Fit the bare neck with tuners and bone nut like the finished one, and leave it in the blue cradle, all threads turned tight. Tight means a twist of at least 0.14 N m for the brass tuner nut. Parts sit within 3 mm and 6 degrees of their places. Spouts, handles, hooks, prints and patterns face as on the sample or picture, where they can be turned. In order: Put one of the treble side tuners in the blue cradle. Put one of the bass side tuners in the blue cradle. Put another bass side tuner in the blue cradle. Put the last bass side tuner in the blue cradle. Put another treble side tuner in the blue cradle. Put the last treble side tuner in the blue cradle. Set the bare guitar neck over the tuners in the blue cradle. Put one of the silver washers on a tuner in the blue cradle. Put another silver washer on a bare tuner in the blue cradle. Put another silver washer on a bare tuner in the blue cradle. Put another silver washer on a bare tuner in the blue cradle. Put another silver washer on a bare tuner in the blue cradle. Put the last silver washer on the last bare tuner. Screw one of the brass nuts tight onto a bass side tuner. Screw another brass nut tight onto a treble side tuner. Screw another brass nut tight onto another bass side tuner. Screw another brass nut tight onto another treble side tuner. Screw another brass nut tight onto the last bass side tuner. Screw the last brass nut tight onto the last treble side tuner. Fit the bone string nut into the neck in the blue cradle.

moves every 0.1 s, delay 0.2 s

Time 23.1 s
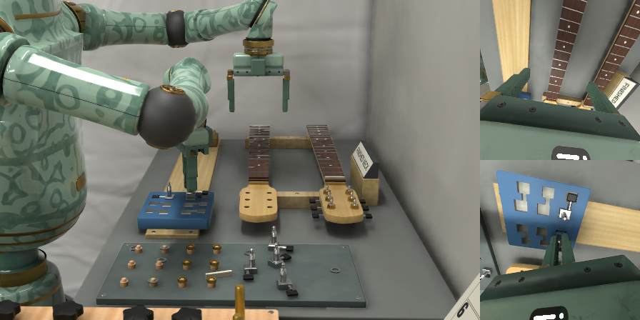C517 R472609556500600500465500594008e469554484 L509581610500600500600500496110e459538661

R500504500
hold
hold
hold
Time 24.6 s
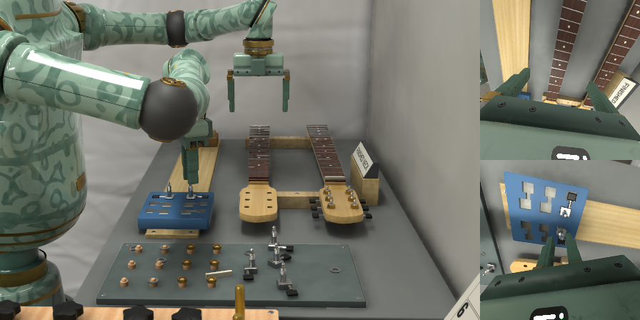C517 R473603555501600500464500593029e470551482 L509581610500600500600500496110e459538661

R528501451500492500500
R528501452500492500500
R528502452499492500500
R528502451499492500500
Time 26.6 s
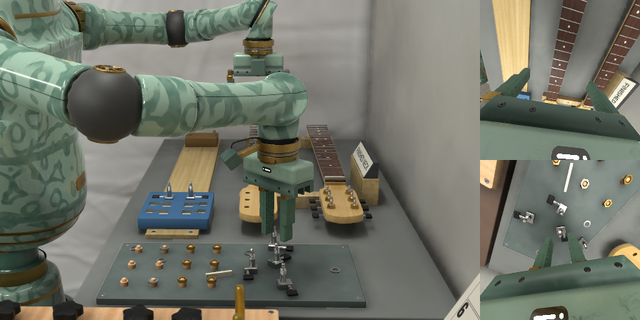C517 R512606488500600500431500573030e456541442 L509581610500600500600500496110e459538661

R500518500
R499513500
R499506500
R500502500
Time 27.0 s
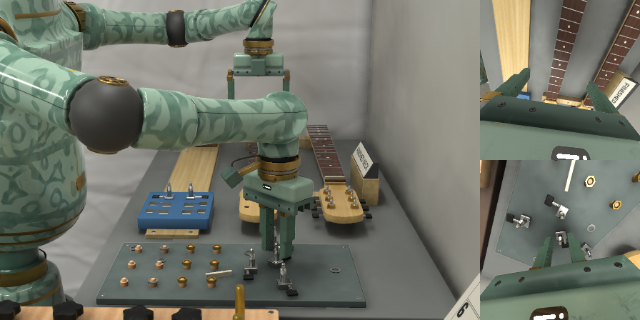C517 R512614488499600500431500573030e456544443 L509581610500600500600500496110e459538661

hold
hold
R499499501500500500470
hold
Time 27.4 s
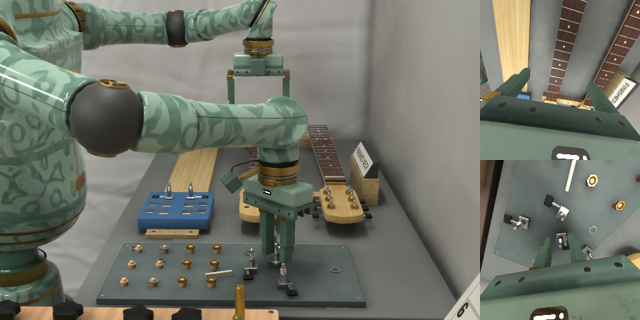C517 R512615488500600500431500573030e456545443 L509581610500600500600500496110e459538661

hold
hold
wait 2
R499481500
R497464503500501499500
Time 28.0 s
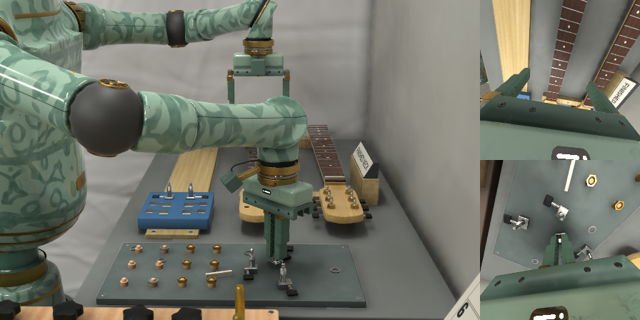C517 R512615488499600500431500573008e456545443 L509581610500600500600500496110e459538661

R489461515500506500500
R478471530500511500500
R471483541500515500500
R468492546500517501500
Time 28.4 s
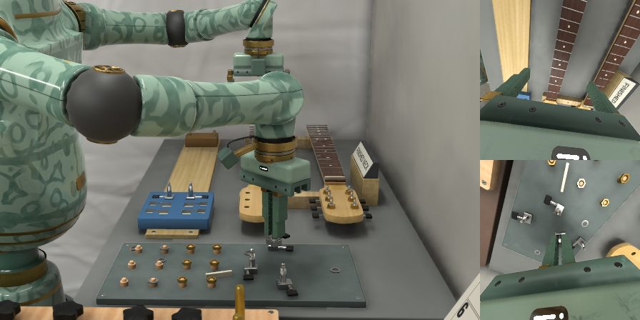C517 R510604490500600500434500575008e456540442 L509581610500600500600500496110e459538661

R466497548500517501500
R466498548500517500500
R466498548500518500500
R466497548501518500500
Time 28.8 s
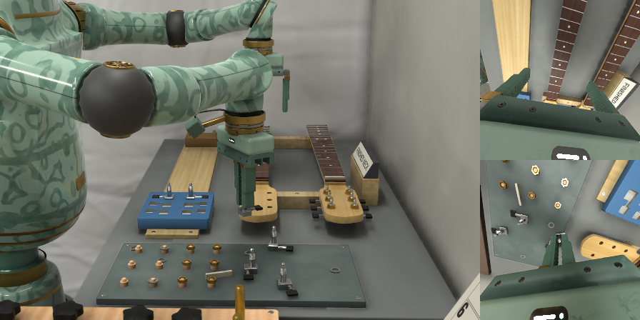C517 R497599509500600500453500588008e460541447 L509581610500600500600500496110e459538661

R466497548501518500500e513514533
R466499548501517501500e513515538
R468502546500517501500e511516539
R471508541500515500500
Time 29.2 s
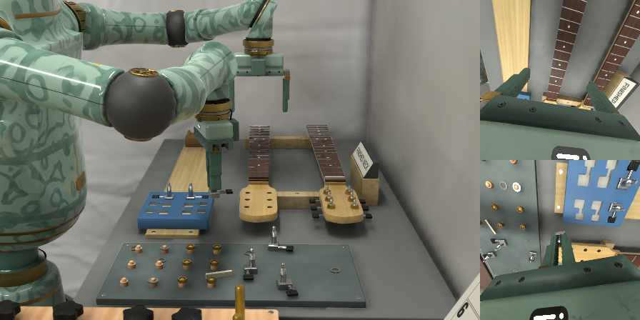C517 R483598529501600500476500597008e465545459 L509581610500600500600500496110e459538661

R480519527500510500500
R490527513501505500500
R497520503501502500500e497510502
hold
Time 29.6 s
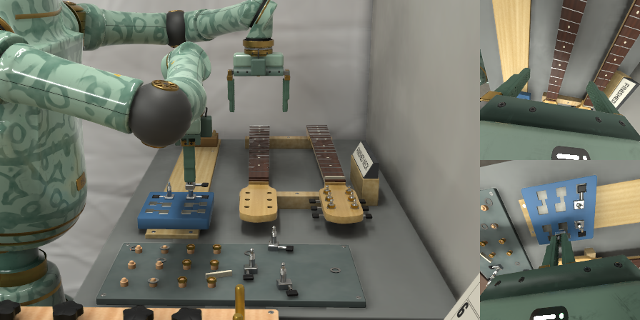C517 R472602545500600499497501600008e469552473 L509581610500600500600500496110e459538661

R500500500
hold
hold
hold
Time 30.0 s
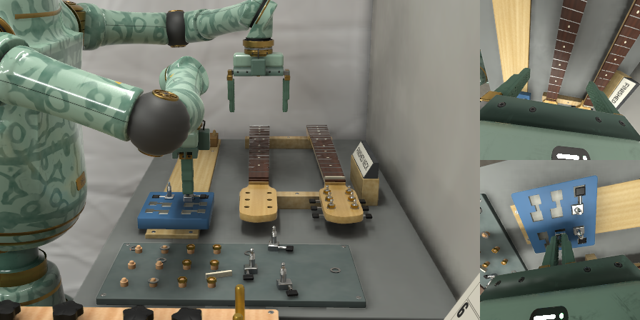C517 R471607546500600500498500600008e468554474 L509581610500600500600500496110e459538661

hold
R500500499
hold
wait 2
R499501500500499500500
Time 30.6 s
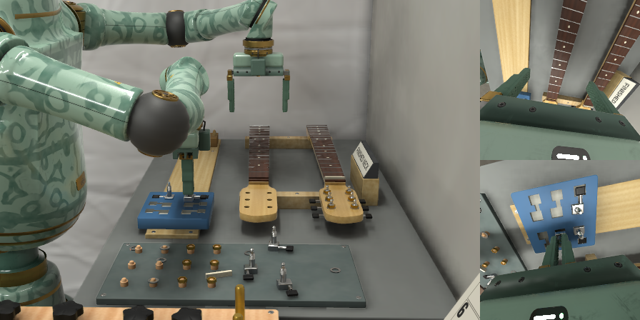C517 R472607546500600500498500600008e468555474 L509581610500600500600500496110e459538661

R499503500
R500505500
R500506500
R499507500
R499506500
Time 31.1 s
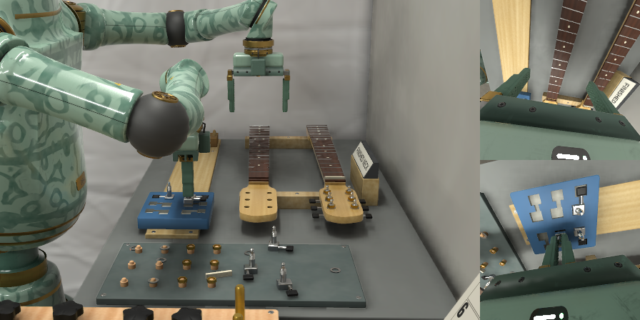C517 R472609546500600500498500600008e467555474 L509581610500600500600500496110e459538661

hold
R500505500
hold
hold
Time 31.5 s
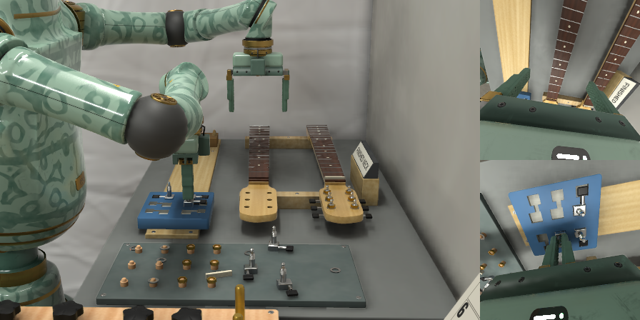C517 R472610546500600500498500600008e467556474 L508581610501600500600499496110e459538661

R500503500
R500501501
R500501501500498500500
R499501502
R499501501
hold
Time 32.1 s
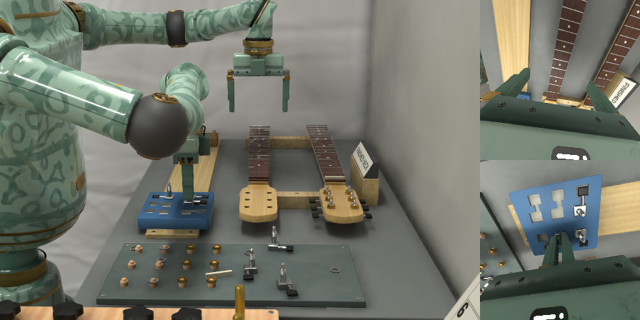C517 R472610546500600499496501600008e467556474 L509581610500600500600500496110e459538661

R499501500501502500500
R499501499501504500500
R500501499501502501500
R500501499500499501500
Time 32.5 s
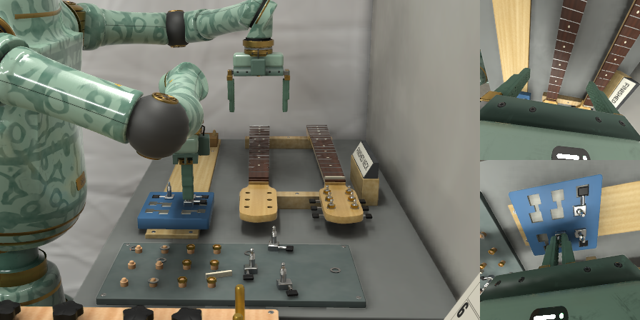C517 R471610546501600500497500600008e467556474 L509581610500600500600500496110e459538661

R501501500500497500500
R501501500500496499500
R501501501500499500500
R501501501500503500500
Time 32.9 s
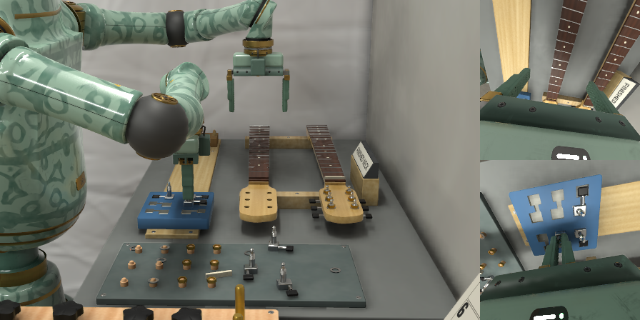C517 R471610546500600500496500600008e467556474 L509581610501600500600500496110e459538661

R501501502500504500500
R500501502501503499500
R500501501501501499500
R500501501501499500500
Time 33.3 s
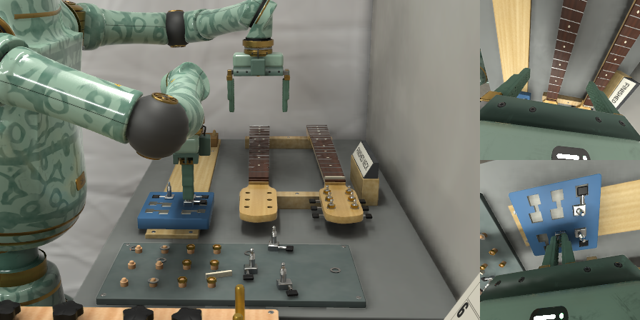C517 R472610546499600499498501600008e467556474 L509581610500600500600500496110e459538661

R500503500500498500500
R500505500
hold
hold
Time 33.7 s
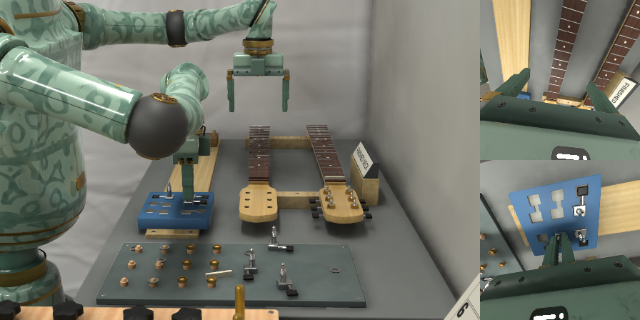C517 R472610546500600500497500600008e467556474 L509581610501600500600499496110e459538661

hold
R500503501
R500501501
R500501502501499500500
R500501503501498500500
R499501502
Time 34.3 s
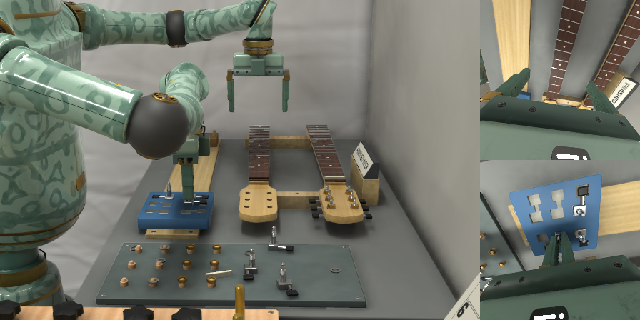C517 R471610546500600500497500600008e468556474 L509581610500600500600500496110e459538661

R498501502
R498501501501502500500
R498501500501504500500
R499501499500502501500
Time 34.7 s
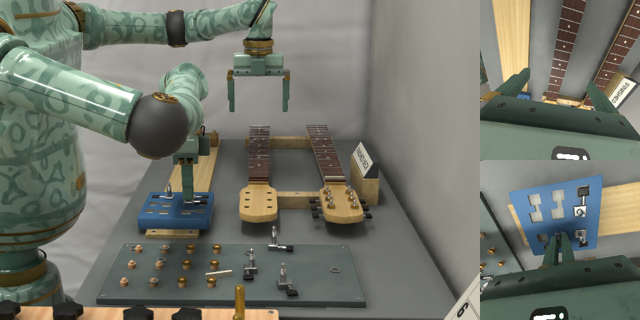C517 R471610546501600500496500600008e467555474 L509581610500600500600500496110e459538661

R500501498500499501500
R501501499500497501500
R502501499500497500500
R502501500500499499500
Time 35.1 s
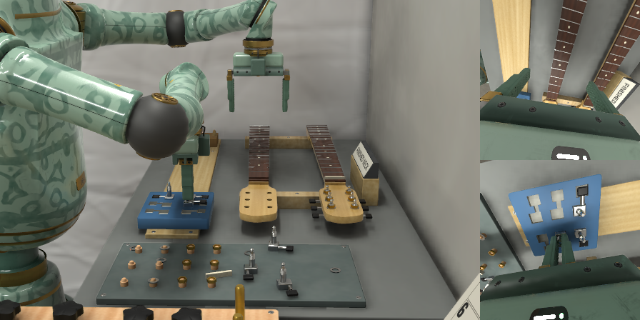C517 R471610546500600500497500600008e467556473 L509581611500600500600500496110e459538661

R502501501500503499500
R502501501500504499500
R502501502
R501501501
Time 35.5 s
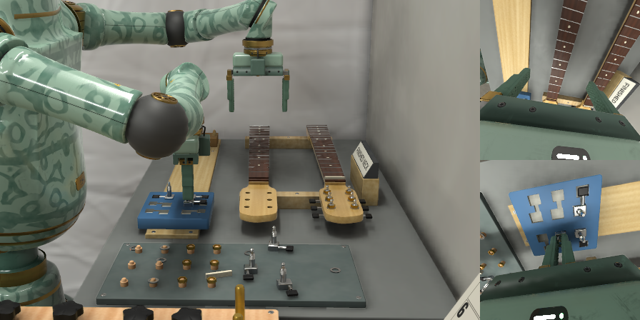C517 R471610546499600500498500600008e467556474 L509581610501600500600499496110e459538661

R500501501501499499500
R500503500
R500504500500499500500
R500505500500499500500
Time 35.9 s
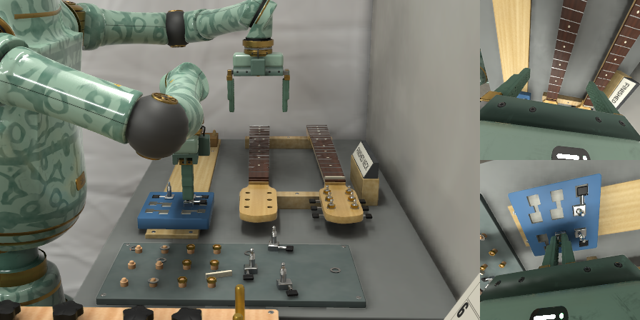C517 R471610546500600500498500600008e467556474 L509581610500600500600500496110e459538661

hold
hold
R500501501
R500498501
R500497501500499500500
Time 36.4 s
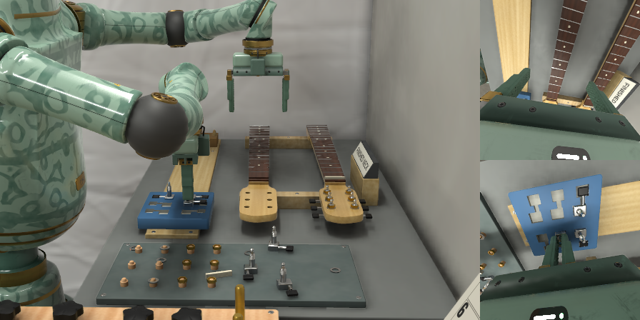C517 R471610546501600500497500600008e467556474 L508581610501600500600499496110e459538661

R500497501500498500500
hold
hold
R500494501501499499500
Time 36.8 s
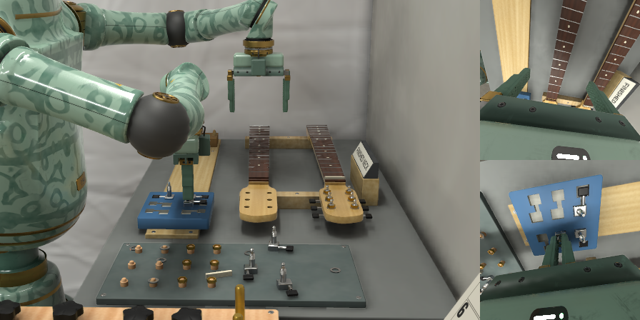C517 R472610546500600500496500600008e468555474 L509581610500600500600500496110e459538661

R500492501
hold
R499492501
hold
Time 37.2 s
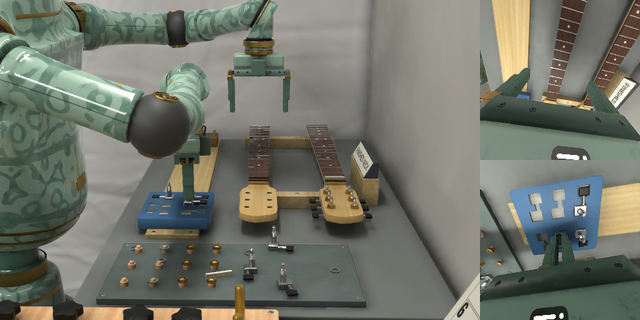C517 R472610546500600500494500600008e468555474 L509581610500600500600500496110e459538661

R498493501500500500500
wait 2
R497492501
R497491501
R496490501
R496489501
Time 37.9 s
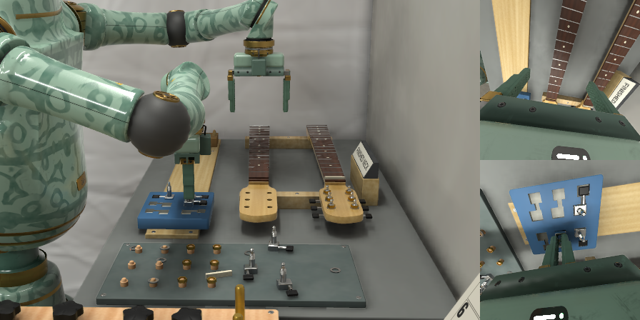C517 R472610546500600500494500600008e468555474 L509581610500600500600500496110e459538661

R496492500
hold
hold
R499499500
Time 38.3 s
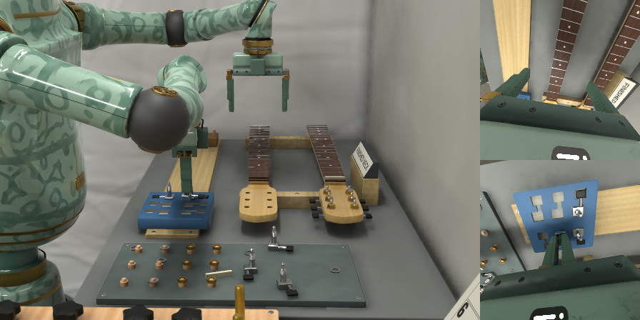C517 R471606546500600500494500600008e468553474 L508581610501600500600499496110e458538661

hold
hold
R501502499500497496500
R503505498501495493500
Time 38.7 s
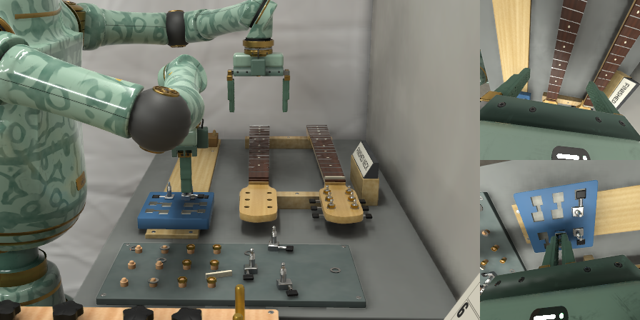C517 R471606547500600500494500600008e468553474 L509581610500600500600500496110e459538661

R502506498501496494500e501496497
R500505499500498497500e502495499
Re501496501
hold
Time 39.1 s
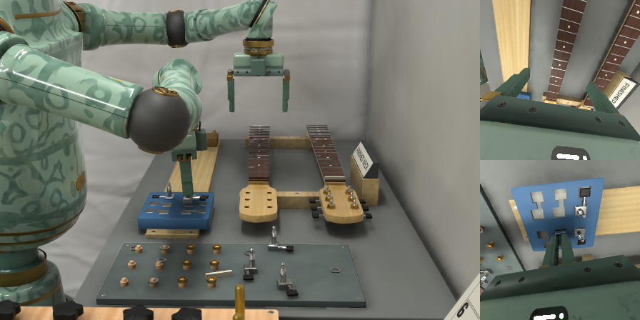C517 R471608546506600501490500599008e468553473 L509581610500600500600500496110e459538661

hold
hold
R500501500
R500502500
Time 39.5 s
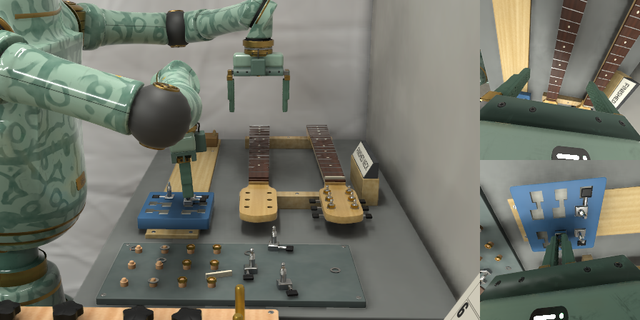C517 R471609546507600501489500599008e468552473 L509581610500600500600500496110e459538661

R500504500
R500506500
hold
R499501500
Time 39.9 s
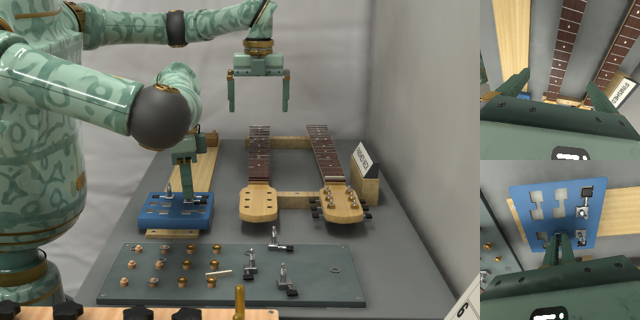C517 R472610546507600501489500599008e468552473 L509581610500600500600500496110e459538661

hold
hold
R500500500500500500514
hold
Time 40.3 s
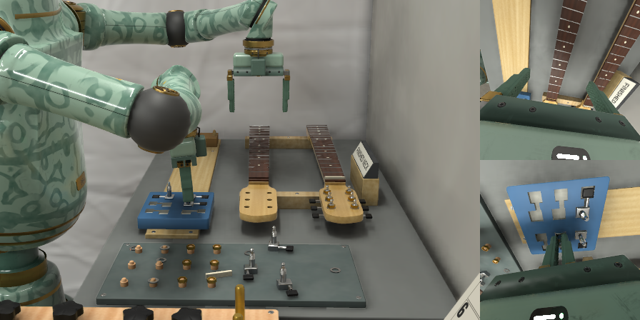C517 R472611546507600501489500599008e468553473 L509581610500600500600500496110e459538661

hold
hold
R500497500
R500482499
